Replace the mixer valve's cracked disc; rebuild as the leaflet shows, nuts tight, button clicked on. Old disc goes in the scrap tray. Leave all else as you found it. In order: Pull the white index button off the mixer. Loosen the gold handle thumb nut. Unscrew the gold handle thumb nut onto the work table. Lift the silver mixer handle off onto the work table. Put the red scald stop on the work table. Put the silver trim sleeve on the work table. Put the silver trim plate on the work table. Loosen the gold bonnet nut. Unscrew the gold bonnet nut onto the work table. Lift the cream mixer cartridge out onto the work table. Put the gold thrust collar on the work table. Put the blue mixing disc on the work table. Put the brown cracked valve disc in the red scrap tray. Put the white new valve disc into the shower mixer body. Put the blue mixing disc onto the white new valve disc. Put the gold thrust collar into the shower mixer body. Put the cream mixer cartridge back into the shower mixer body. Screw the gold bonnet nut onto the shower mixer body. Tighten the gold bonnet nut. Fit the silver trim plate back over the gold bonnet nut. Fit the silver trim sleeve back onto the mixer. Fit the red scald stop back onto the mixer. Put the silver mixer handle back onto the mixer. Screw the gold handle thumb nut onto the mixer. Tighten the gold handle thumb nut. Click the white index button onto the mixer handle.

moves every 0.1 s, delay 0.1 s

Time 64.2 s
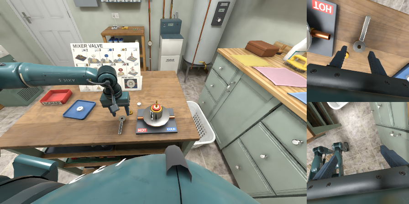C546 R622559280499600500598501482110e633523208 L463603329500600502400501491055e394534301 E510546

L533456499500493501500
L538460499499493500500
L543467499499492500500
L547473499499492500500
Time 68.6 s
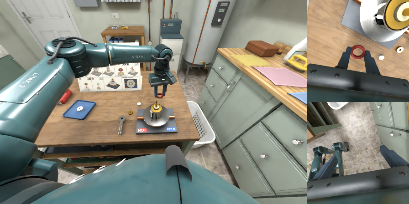C546 R622559280499600500598501482110e633523208 L511600355499600499403499474034e445533321 E510546

L501546507501504499500
L501531502
L500516500
L500508500
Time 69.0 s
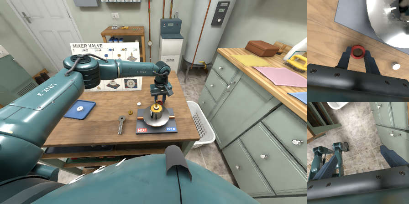C546 R622559280499600500598501482110e633523208 L512616358500600500402500479034e449543321 E510546

L500507500
L500505500
hold
hold
L500501500
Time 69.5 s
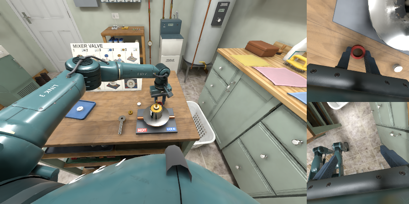C546 R622559280499600500598501482110e633523208 L512618358500600500402500479034e449545322 E510546

L500500500500500500521
hold
hold
hold
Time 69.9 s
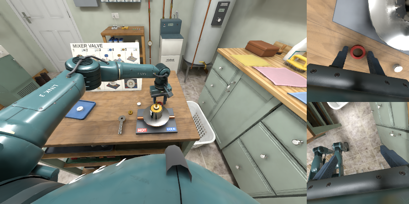C546 R622559280499600500598501482110e633523208 L512618358500600500402500479053e449545321 E510546

hold
hold
L500494500e502493501
L500487499500500500522
L499474494500498500500
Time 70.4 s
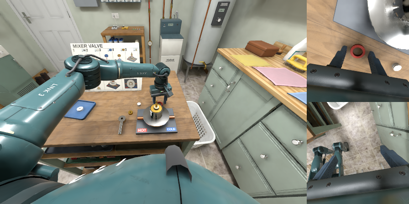C546 R622559280499600500598501482110e633523208 L512616358500600500402500479055e449544321 E510546

L497463488500495500500
L496457480500493500500
L495457473500493500500
L494460470499494501500
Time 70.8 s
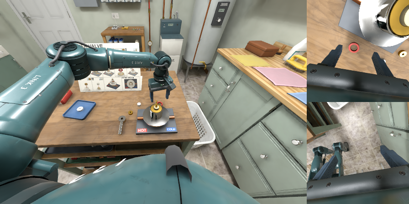C546 R622560280499600500598501482110e633523208 L511600351500600501404500471077e444535321 E510546

L493462467499494501500
L493463465500493500500
L493465465500493500500
L494471468499493500500
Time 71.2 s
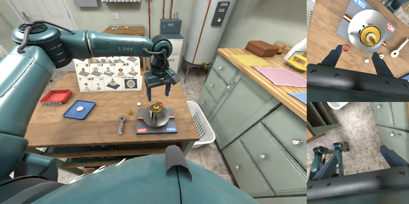C546 R622560280499600500598501482110e633523208 L508584337500600501407501462077e436524319 E510546

L495477474499494500500e491482493
L497487485e496490496
Le500497499
hold
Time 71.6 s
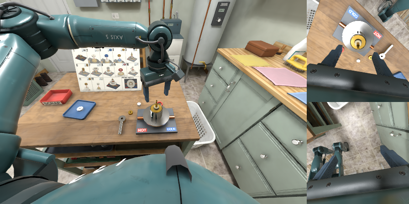C546 R622559280499600500598501482110e633523208 L506575328500600501410500456077e432517317 E510546

L500500500
L500502499
L500511500
L500522500500499500500
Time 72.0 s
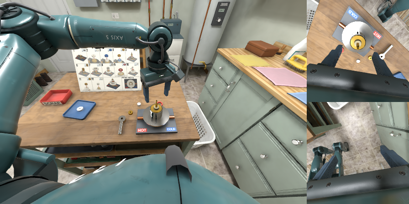C546 R622559280499600500598501482110e633523208 L506576328500600500410500456077e432518317 E510546

L500530500
L500532500
L500532500
L500529500
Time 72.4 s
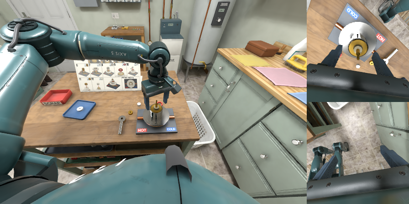C546 R622559280499600500598501482110e633523208 L506589328500600500411500455077e432523318 E510546

L500519500
L500509500
hold
hold
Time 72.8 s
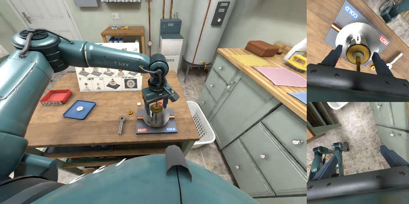C546 R622559280499600500598501482110e633523208 L506596328500600500411500455077e432528319 E510546

L500500500500500500460
L500500500500500500460
L500500500500500500460
L500500500500500500460
L500500500500500500460
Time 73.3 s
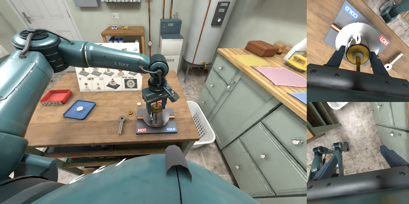C546 R622559280499600500598501482110e633523208 L506596328500600500411500455059e432528319 E510546

L500500500500500500490
L500500500500500500490
L500500500500500500490
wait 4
L500488500
L500475500
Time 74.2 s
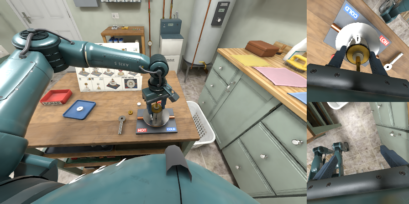C546 R622559280499600500598501482110e633523208 L506596328500600500411500455058e432528319 E510546

L500466500
L500464500e500480495
L500462501
L498464502
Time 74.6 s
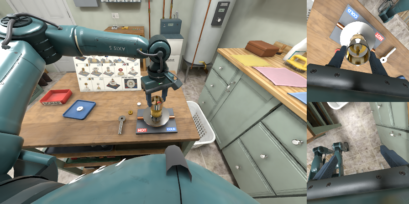C546 R622559280499600500598501482110e633523208 L506581328500600500411500455058e432521318 E510546

L486475507499501500500
L472489514
L464506519500501500500
L462519519500502501500
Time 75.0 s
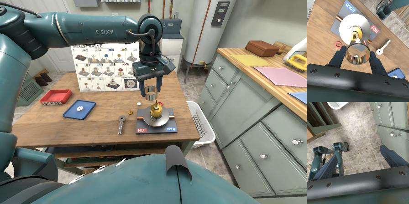C546 R622559280499600500598501482110e633523208 L498572332501600500410500456058e426517315 E510546

L462526519e471514493
L462529518500501500500e473514492
L463530518500502500500
L465531518
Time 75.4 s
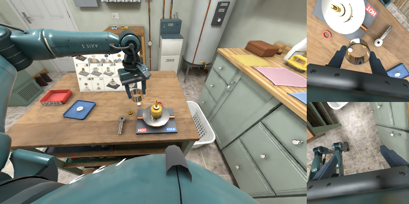C546 R622559280499600500598501482110e633523208 L481584340500600499409500458058e414524312 E510546

L466532517501501500500
L466533516501501500500
L467534516500502500500
L470535516
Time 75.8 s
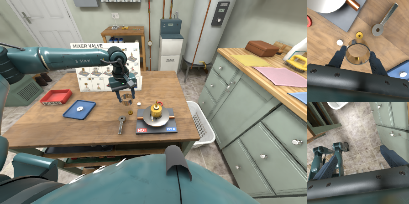C546 R622559280499600500598501482110e633523208 L466598348500600500408500461058e404531309 E510546

L477533512500501500500
L483529508501501500500
L491520504501501500500
L497511501e500501500
